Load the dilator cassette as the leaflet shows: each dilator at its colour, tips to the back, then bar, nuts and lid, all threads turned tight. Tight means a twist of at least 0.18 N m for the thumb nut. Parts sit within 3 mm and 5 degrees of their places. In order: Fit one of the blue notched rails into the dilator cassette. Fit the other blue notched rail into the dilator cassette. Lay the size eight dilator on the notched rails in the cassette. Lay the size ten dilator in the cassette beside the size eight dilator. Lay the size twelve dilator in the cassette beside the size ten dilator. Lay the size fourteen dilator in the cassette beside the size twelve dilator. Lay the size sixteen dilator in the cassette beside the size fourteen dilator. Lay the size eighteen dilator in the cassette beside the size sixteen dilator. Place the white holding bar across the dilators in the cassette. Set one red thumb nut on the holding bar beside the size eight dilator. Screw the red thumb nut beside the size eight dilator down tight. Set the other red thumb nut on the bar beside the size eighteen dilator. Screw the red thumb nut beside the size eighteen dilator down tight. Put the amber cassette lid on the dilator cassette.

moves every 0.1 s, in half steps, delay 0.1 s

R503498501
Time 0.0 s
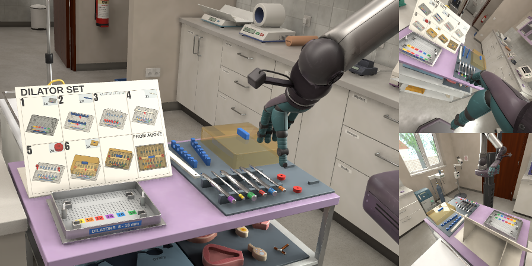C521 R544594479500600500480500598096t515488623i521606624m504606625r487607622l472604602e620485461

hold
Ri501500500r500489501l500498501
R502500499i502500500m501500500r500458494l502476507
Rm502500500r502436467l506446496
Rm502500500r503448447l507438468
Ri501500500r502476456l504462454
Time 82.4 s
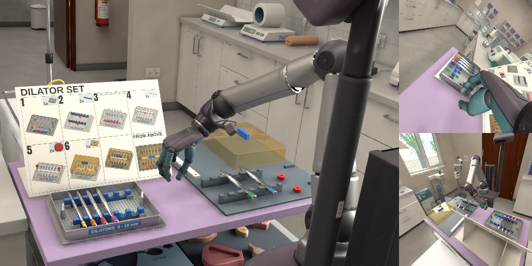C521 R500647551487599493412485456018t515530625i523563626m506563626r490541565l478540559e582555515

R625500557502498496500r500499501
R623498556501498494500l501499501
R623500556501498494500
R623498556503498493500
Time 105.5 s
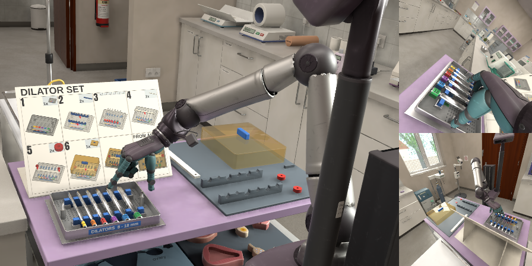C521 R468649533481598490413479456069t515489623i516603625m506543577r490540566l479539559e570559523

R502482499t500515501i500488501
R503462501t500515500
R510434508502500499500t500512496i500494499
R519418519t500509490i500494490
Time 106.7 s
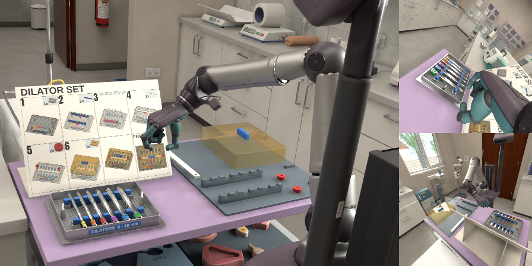C521 R486634561488599494413487453019t516523606i517571606m506543573r490540565l478539558e575559524

R546498618505498492500i500501501r500500501
R541498621505496492500t501506498i501494498m500500499r500500499l500500499
R536498622505496492500t500501500i500499500m501500500r500500501l501500500
R530500623506496491500t501504499i501495499m500500499r500500499l501500499
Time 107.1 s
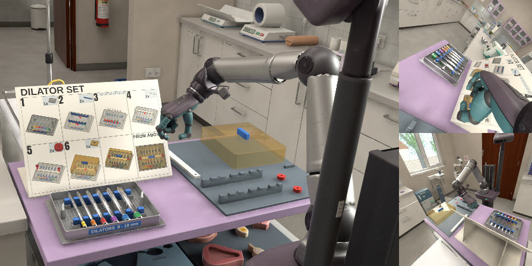C521 R494634582493600496413492452014t517526606i517567606m506543574r490540565l478539559e573566536

R529500625506498491500t500498501i499503501m500500501r500500501l500500501
R527506621505498492500
R524528606505498492500
R519556583
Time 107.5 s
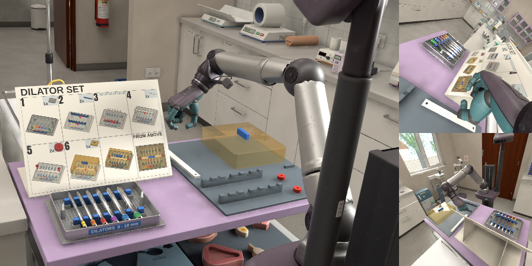C521 R499634604498600499413497450015t517526606i517569607m506543574r490540566l478539560e569578549

R511578550
R505588523
R503584505
R502572499
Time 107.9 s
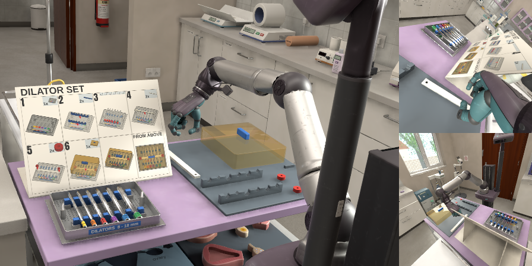C521 R500647613500600499414499449016t517525606i517569607m506543574r490540566l478539560e567585555

R502554499
R502538499
hold
R502508496
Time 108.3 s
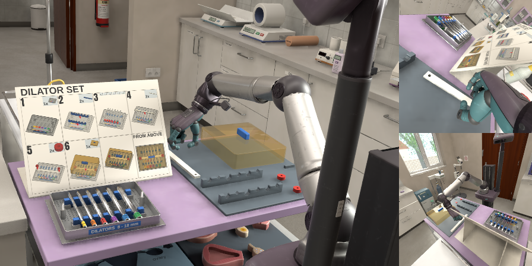C521 R501657613500600500414500450016t517525606i517569607m506543574r490540566l478539560e567587556

hold
hold
hold
R495512496
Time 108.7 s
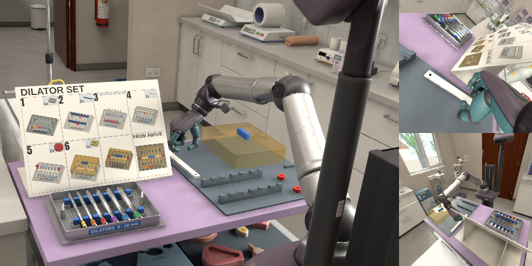C521 R501658612500600500414500450016t517525606i517569607m506543574r490540566l478539560e568587556

R487528492
R485542488
R489544490
R494538494
